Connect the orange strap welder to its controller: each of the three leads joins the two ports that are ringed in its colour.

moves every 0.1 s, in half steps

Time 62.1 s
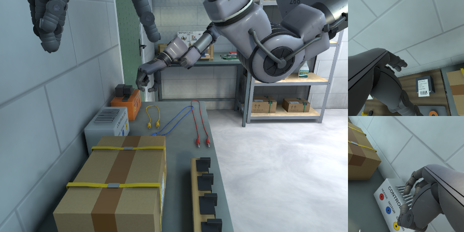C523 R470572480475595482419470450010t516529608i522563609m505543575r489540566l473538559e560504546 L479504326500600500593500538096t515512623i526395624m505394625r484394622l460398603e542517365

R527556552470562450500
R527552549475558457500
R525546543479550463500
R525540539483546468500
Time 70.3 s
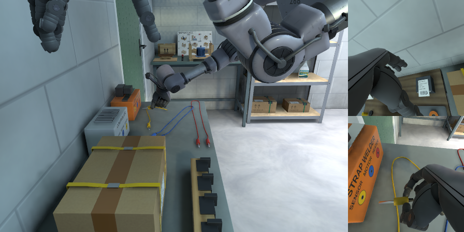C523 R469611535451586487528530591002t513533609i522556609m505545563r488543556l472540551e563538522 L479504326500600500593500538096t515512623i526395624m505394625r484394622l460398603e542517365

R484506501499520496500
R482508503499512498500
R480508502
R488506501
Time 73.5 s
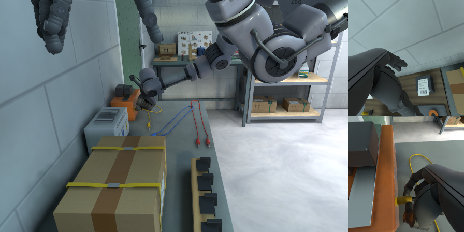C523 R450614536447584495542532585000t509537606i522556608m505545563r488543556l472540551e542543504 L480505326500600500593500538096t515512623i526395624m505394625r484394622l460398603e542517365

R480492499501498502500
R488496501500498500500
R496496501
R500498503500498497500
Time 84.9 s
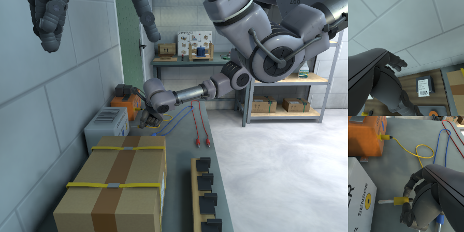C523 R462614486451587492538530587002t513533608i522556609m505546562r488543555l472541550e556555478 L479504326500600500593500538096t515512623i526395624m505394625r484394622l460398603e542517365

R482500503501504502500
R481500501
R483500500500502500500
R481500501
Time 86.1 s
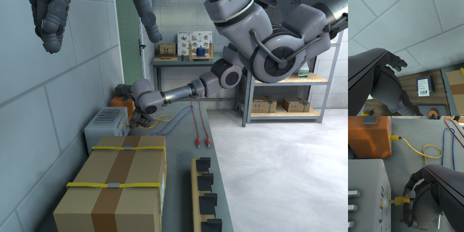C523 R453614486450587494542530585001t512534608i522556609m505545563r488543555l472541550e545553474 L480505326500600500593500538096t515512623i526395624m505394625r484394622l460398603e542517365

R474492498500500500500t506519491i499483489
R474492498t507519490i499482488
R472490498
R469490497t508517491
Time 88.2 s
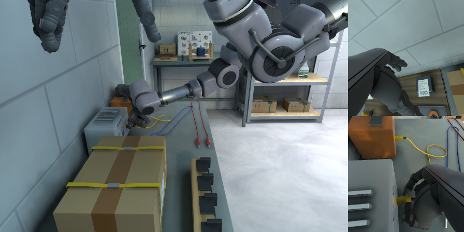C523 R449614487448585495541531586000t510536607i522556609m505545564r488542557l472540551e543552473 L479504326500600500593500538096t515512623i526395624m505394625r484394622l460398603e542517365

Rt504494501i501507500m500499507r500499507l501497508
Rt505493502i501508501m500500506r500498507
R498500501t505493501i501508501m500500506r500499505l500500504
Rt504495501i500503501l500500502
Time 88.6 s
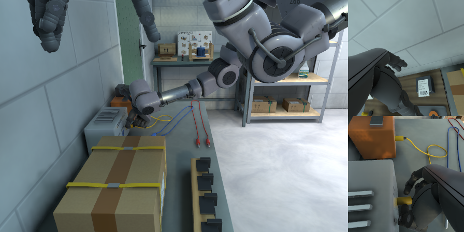C523 R449614487448585495541531586011t516528608i522565610m505544573r489540565l473538559e543552474 L479504326500600500593500538096t515512623i526395624m505394625r484394622l460398603e542517365

Rt501499500
R502498499t499501500i500499500r500500501
R507492500
R512482499
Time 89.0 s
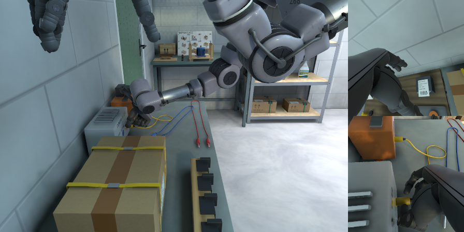C523 R450613487448585494541531586011t516528609i522564610m505544575r489540566l473538560e544552474 L479504326500600500593500538096t515512623i526395624m505394625r484394622l460398603e542517365

R517474500500496500500
R523468501501490502500
R527470501502480503500
R530476501502470503500
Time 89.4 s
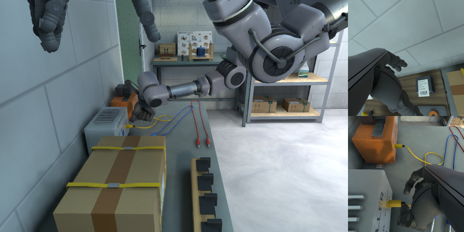C523 R455606486447584490531530590010t515529609i522564610m505544575r489540566l473538560e552554478 L479504326500600500593500538096t515512623i526395624m505394625r484394622l460398603e542517365

R530486501505466504500
R533492502506464505500
R536500502503466505500
R538506503503466505500
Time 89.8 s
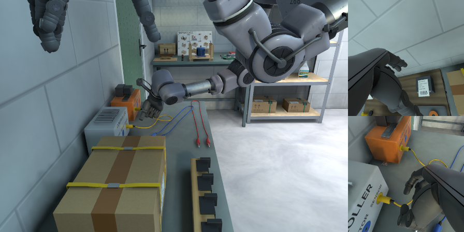C523 R462604486449583479506528596010t515529609i522564610m505544575r489540566l473538560e564555486 L479504326500600500593500538096t515512623i526395624m505394625r484394622l460398603e542517365

R537510501503464505500
R536512499503464505500
R533514502505466507500
R533516502505466507500
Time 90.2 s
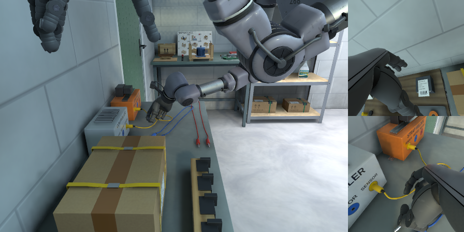C523 R470607486452582469479524595010t515529609i522564610m505544575r489540566l473538560e577553494 L479504326500600500593500538096t515512623i526395624m505394625r484394622l460398603e542517365

R536516502505464504500
R534516503505466504500
R531516503503466505500
R533518502503464505500
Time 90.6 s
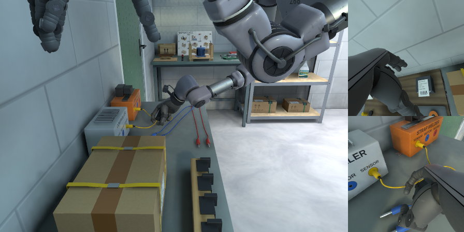C523 R478611486459582460454520587010t515529609i522564610m505544575r489540566l473538560e586550501 L479504326500600500593500538096t515512623i526395624m505394625r484394622l460398603e542517365

R533516502503466505500
R533516502503466505500
R527514501503470505500
R523512501502476503500
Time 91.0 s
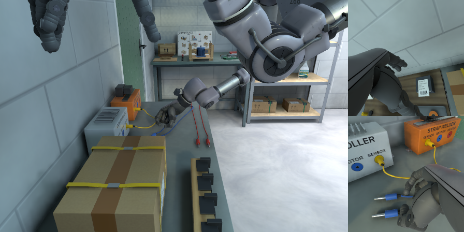C523 R484614486467582454434515574010t515529609i522564610m505544575r489540566l473538560e592545508 L479504326500600500593500538096t515512623i526395624m505394625r484394622l460398603e542517365

R516508501502482503500
R510506500501488502500
hold
hold
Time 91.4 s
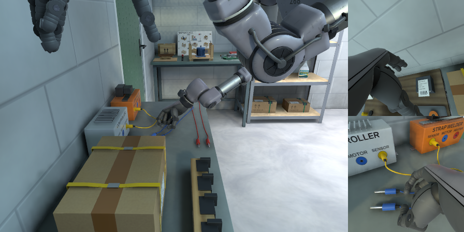C523 R487615486470582452429514569010t515529609i522564610m505544575r489540566l473538560e593544510 L479504326500600500593500538096t515512623i526395624m505394625r484394622l460398603e542517365

R500500500
hold
R499500498
R496504491
R493510480500498500500
R489518471500496500500
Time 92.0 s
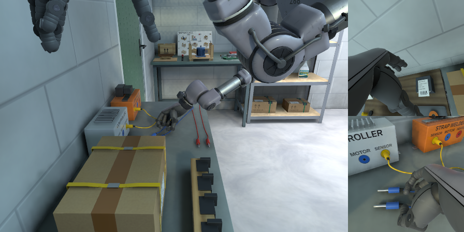C523 R486617483470582452428514568010t515529609i522564610m505544575r489540566l473538560e593545507 L479504326500600500593500538096t515512623i526395624m505394625r484394622l460398603e542517365

R488524469
R491528477500498500500
R496528488
R499522496
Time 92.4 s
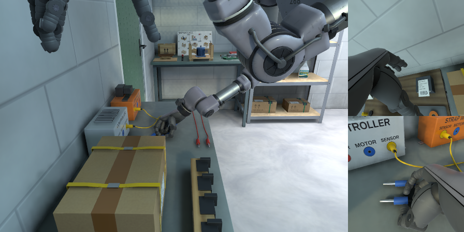C523 R484622479471582451427514567010t515529609i522564610m505544575r489540566l473537559e591549500 L479504326500600500593500538096t515512623i526395624m505394625r484394622l460398603e542517365

R499514498
R500512497
hold
hold
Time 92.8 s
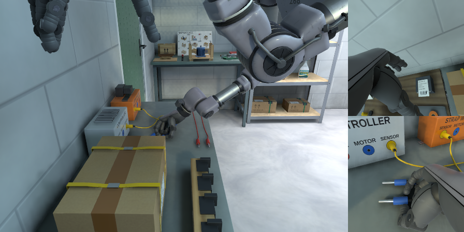C523 R484623479471583453427513567010t515529609i522564610m505544575r489540566l473537559e590550499 L479504326500600500593500538096t515512623i526395624m505394625r484394622l460398603e542517365

Rl500501501
Rt500502500i500497500
R500508497t500504500i499495500
Rt500504500i499495500
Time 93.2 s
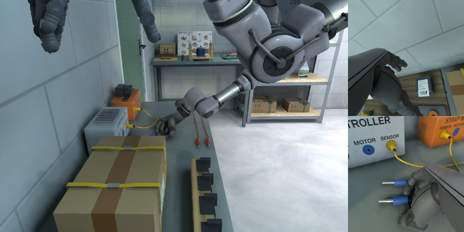C523 R484623479471584453427513568006t515531609i522560610m505544575r489540566l473537559e590550499 L479504326500600500593500538096t515512623i526395624m505394625r484394622l460398603e542517365

Rt500504500i499495500
Ri499495500
Rt501503498i500495497m500500499r500500499
Rt502512494i499488492m500500497r500500497l500501498
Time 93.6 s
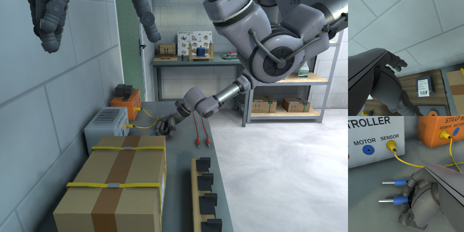C523 R484623479471583453427513568003t515532609i522557610m505544574r489540566l473537559e590550499 L479504326500600500593500538096t515512623i526395624m505394625r484394622l460398603e542517365

Rt503520489i499481487l500500497
R500506497t503521489m500500497r500500497
R502496496m500500497r500500497l500500498
R502484496i499482488m500500497r500500497l500500498
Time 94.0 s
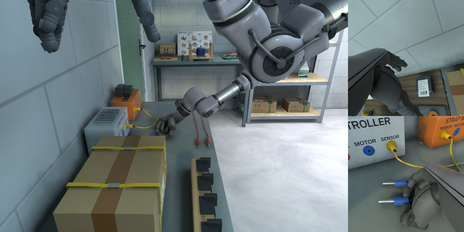C523 R484622479471583452427514567001t513534608i522555609m505544570r489540562l473537556e590550500 L479504326500600500593500538096t515512623i526395624m505394625r484394622l460398603e542517365

R502468499496506501500m500500497r500500497l500500498
R501452509497512500500t505518491i499484490m500500497r500501497l500501498
R499442523498520497500t505513494i499488493m500500497l500501498
R498444543497528495500t504509496i499491496m500500497r500501497l500501498
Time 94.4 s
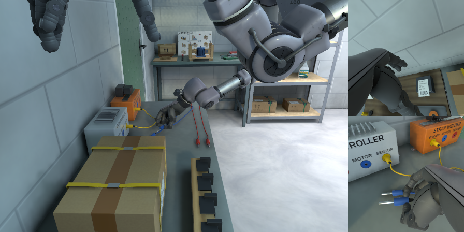C523 R484611482467582454436516575001t512533609i522555609m505544566r488541558l473538553e592547504 L479504326500600500593500538096t515512623i526395624m505394625r484394622l460398603e542517365

R497462566497532495500t504511495i499490495m500500497l500501498
R495480584497534495500t504514493i499488493m500500497r500501498
R494492589495536493500t504515492i499487491m500501498l500501499
R494496592495538493500t504510495i500491495r500501499l500501499
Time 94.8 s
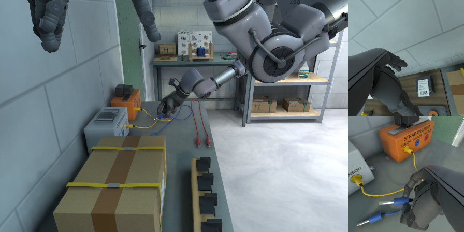C523 R482607501459583461459522589002t512533609i522555609m505544563r488542556l472539551e589540518 L479504326500600500593500538096t515512623i526395624m505394625r484394622l460398603e542517365

R494498592497538495500m500501499r500501499
R495500591498538494500
R495500591497538492500r500501500
R494498592495536493500t503511495
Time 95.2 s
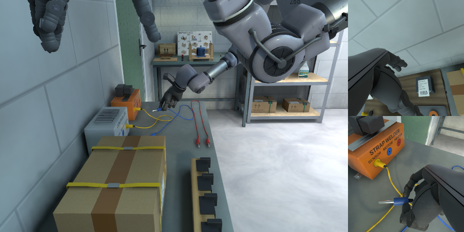C523 R481607521453584471486526596002t513533609i522555609m505545562r488543555l472540551e581531529 L479504326500600500593500538096t515512623i526395624m505394625r484394622l460398603e542517365

R494498592495536493500
R495498594497538492500t503510495
R490500590498536494500t503512494i499490494
R480504587498536494500t503511495i499491495
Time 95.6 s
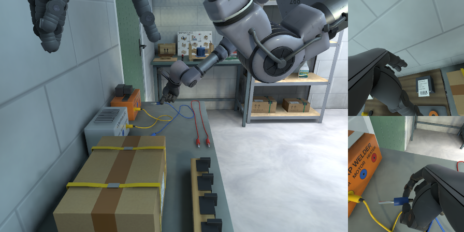C523 R479607542451585482514528595002t513533609i522555609m505545562r488543556l472540551e573523536 L479504326500600500593500538096t515512623i526395624m505394625r484394622l460398603e542517365

R466512570498534494500t504513494i499489494
R454518549497532495500t504515493i499487492
R449522525497526495500t505517491i499485490
R455522509499520496500t505519490i499484489
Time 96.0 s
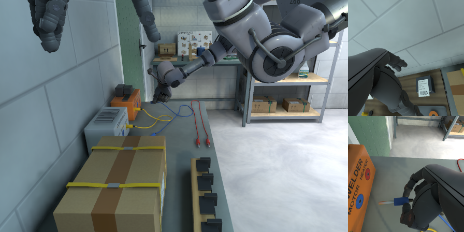C523 R470610552451586489534530589002t512533609i522555609m505545562r488543556l472540551e561530529 L479504326500600500593500538096t515512623i526395624m505394625r484394622l460398603e542517365

R466520500500510497500t506521488i499482487
R476514497
R487506499t505518490i499484489
Rt505513494i499488493r500500499l500501499
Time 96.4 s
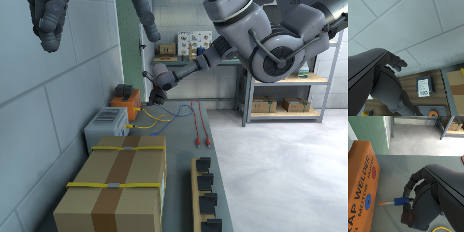C523 R465613552451587492538530588001t512534608i522555609m505545562r488543556l472540551e555535522 L479504326500600500593500538096t515512623i526395624m505394625r484394622l460398603e542517365

Rt504509496i499491495
hold
Rr500500501l500500501
hold
R497500500
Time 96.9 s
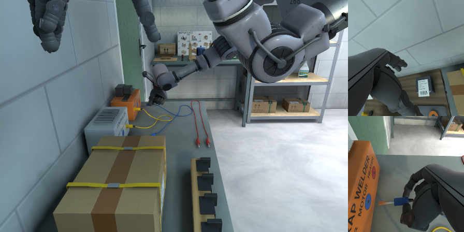C523 R465613552451587492538530588002t512533609i522555609m505545562r488543555l472541551e555535522 L479504326500600500593500538096t515512623i526395624m505394625r484394622l460398603e542517365

R493500500500504500500
R487500502500508500500
R481500501500510500500
R478500500500508500500
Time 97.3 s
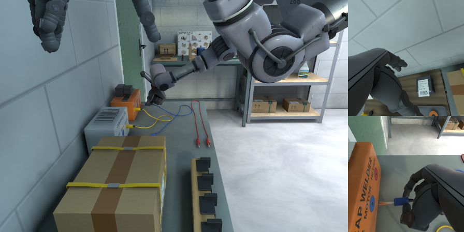C523 R462613553451587494542530586002t512533609i522555609m505545562r488543556l472541551e551537519 L479504326500600500593500538096t515512623i526395624m505394625r484394622l460398603e542517365

R481500501
R483498500
R483498500
R483500500
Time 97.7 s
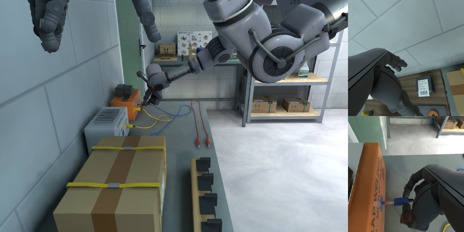C523 R458613553451587495544530585002t512533609i522555609m505545562r488543556l472541551e547537515 L479504326500600500593500538096t515512623i526395624m505394625r484394622l460398603e542517365

R482498498
R481496497t504511495
R477496499t504513494i499489493
R474496498t505515493i499487492
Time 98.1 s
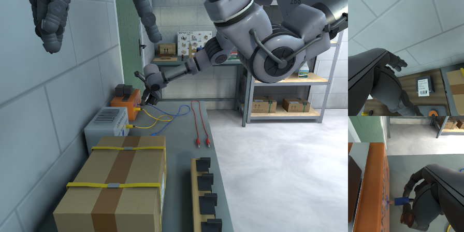C523 R455613553451587495544529585002t512533608i522555609m505545562r488543556l472541551e543538513 L479504326500600500593500538096t515512623i526395624m505394625r484394622l460398603e542517365

R479496498t506517492i499485490
R478494496500500503500t506518491i498483489
R475492496t507519490i499481487
R472492495
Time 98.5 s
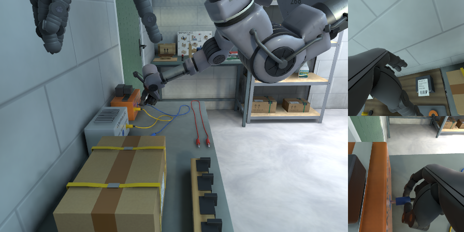C523 R454614553451587495545530584000t510535607i522556609m505545562r488543556l472541551e541538511 L480505326500600500593500538096t515512623i526395624m505394625r484394622l460398603e542517365

R469490495
R468490496
R465490495
R461490496
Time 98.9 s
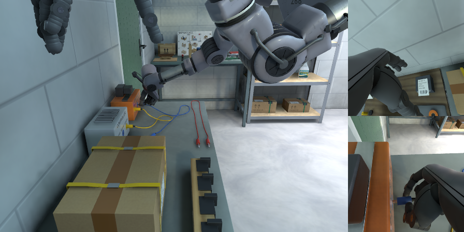C523 R453613553451587495545530584000t509536607i522556609m505545562r488543556l472541551e538538510 L480505326500600500593500538096t515512623i526395624m505394625r484394622l460398603e542517365

R465492495
R469490495
R469490495
R473492497
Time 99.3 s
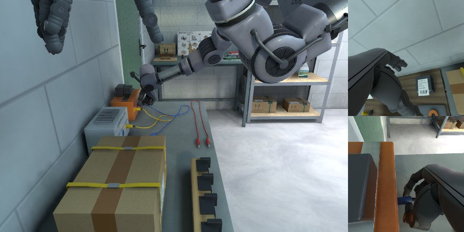C523 R451614553452587496545529584000t509536606i522556609m505545562r488543556l472541551e535537508 L480505326500600500593500538096t515512623i526395624m505394625r484394622l460398603e542517365

R482494498501498504500
R490496500500498507500
R496496501500498507500
R500498500
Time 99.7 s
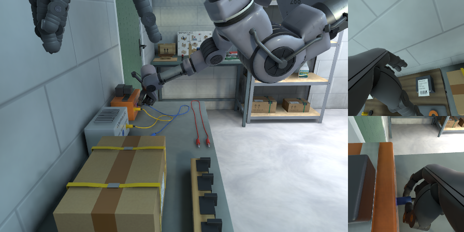C523 R451614553449586495544531585000t510536607i522556609m505545562r488543556l472541551e539538510 L479504326500600500593500538096t515512623i526395624m505394625r484394622l460398603e542517365

R497498500500498503500
R497498500
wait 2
Rt505511495i499488493
Rt501502499i500498499
Rt500499500i500501500
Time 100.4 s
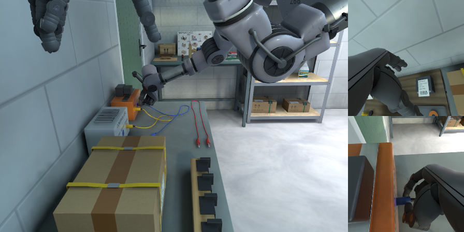C523 R451613553448585495543531585000t510535607i522556610m505545562r488543556l472541551e540538511 L479504326500600500593500538096t515512623i526395624m505394625r484394622l460398603e542517365

hold
Rt501499500
Ri500501500
Rt501496500i501504500
Rt503493500i501508499m500499505r500498504l500498503
Rt505494501m500499506r500499505l501497505
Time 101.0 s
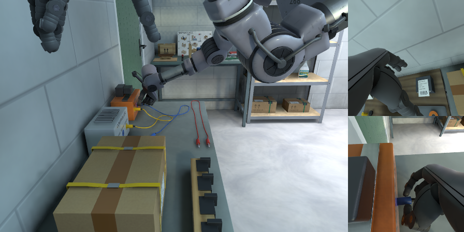C523 R451613553448585495542531585008t511530607i522561610m505545563r488543557l472540551e540538511 L479504326500600500593500538096t515512623i526395624m505394625r484394622l460398603e542517365

Rt504498501i500503500m500500506r500499505l501498505
R503496500t503501501m500500506r500499505l500499505
R507488500m500500506r500499505l500500504
R514478502t501501500i500499500m500499505r500499504
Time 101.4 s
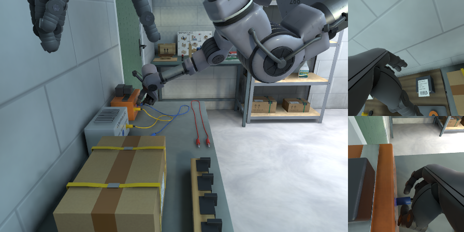C523 R452612553448585495542531585011t515528609i522564610m505544572r489541564l473538558e541538512 L479504326500600500593500538096t515512623i526395624m505394625r484394622l460398603e542517365

R524466503501494502500
R533462499501486502500r500499501
R546466492502476503500
R550478477502468503500
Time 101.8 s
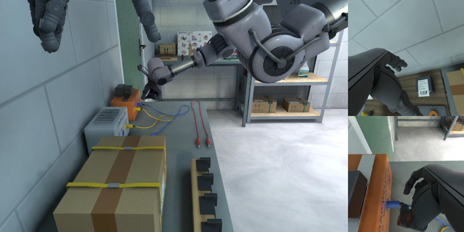C523 R459605552447584491533530589010t515529609i522564609m505543574r489540566l473538559e554532525 L479504326500600500593500538096t515512623i526395624m505394625r484394622l460398603e542517365

R541494454502464503500
R528506439503464505500
R521514429503464505500
R518516431505464504500
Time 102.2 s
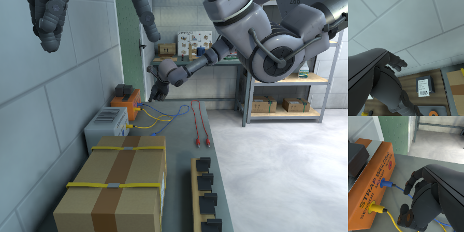C523 R466605540448583480508528596010t515529609i522564609m505543574r489540566l473538559e566529530 L479504326500600500593500538096t515512623i526395624m505394625r484394622l460398603e542517365

R515514434505464504500
R515514434503464505500
R516514433503464505500
R516514433505464507500
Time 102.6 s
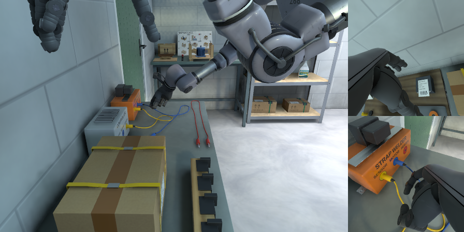C523 R470608525453583470481524595010t515529609i522564609m505543574r489540566l473538559e573534527 L479504326500600500593500538096t515512623i526395624m505394625r484394622l460398603e542517365

R515514431505464507500
R515516434503466505500
R514514432503466505500
R514514429503464505500
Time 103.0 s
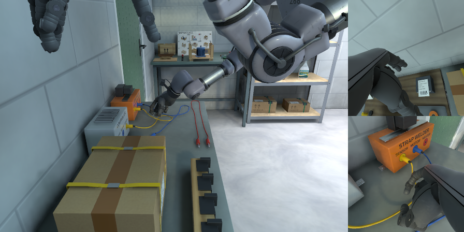C523 R473611509459582461455519587010t515529609i522564609m505543574r489540566l473538559e580539521 L479504326500600500593500538096t515512623i526395624m505394625r484394622l460398603e542517365

R514514432503464505500
R513512438503468505500
R513510445502472503500
R511510456502476503500
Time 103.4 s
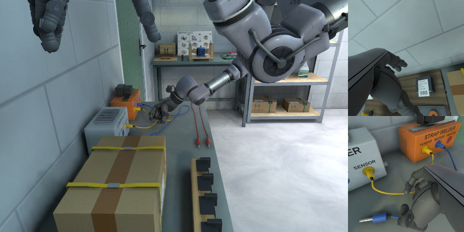C523 R476614496466582455437515576010t515529609i522564609m505543574r489540566l473538559e584543514 L479504326500600500593500538096t515512623i526395624m505394625r484394622l460398603e542517365

R505506469501484502500
R503504481501490502500
hold
hold
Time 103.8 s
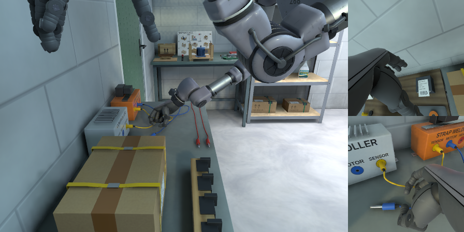C523 R477615490469582452428513568010t515529609i522564609m505543574r489540566l473538559e585544512 L479504326500600500593500538096t515512623i526395624m505394625r484394622l460398603e542517365

hold
hold
R496506491
R491512480
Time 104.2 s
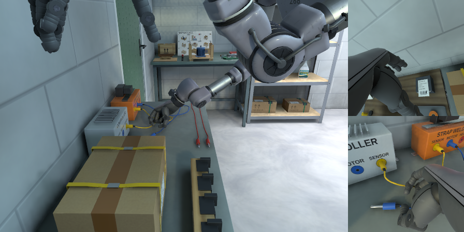C523 R477616489470582452428513568010t515529609i522564609m505543574r489540566l473538559e585545511 L479504326500600500593500538096t515512623i526395624m505394625r484394622l460398603e542517365

R485518469
R484524467
R488528476
R494528487
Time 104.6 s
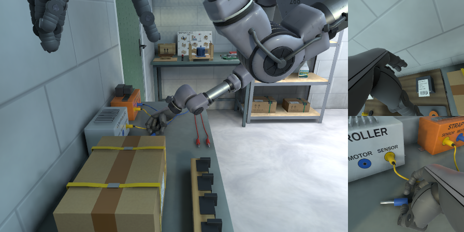C523 R474620483470582452428513569010t515529609i522564609m505543574r489540566l473538559e582550502 L479504326500600500593500538096t515512623i526395624m505394625r484394622l460398603e542517365

R498522497
R499516498
Rl500500501
R500508497497500500500
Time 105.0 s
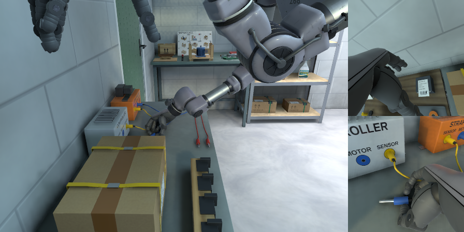C523 R474623483470583454429513569009t515529609i522564609m505543574r489540566l473537559e581551500 L479504326500600500593500538096t515512623i526395624m505394625r484394622l460398603e542517365

Rl500500502
hold
Rt500501500i500499500
Rt500505500i500495500l500501501
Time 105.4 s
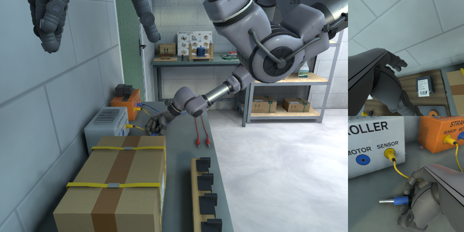C523 R474623483470584454429513569009t515529609i522563609m505543574r489540566l473537559e581551500 L479504326500600500593500538096t515512623i526395624m505394625r484394622l460398603e542517365

hold
Ri500495500
Rt500500499i500495500
Rt501505497i500493497m500500499r500500499l500501500
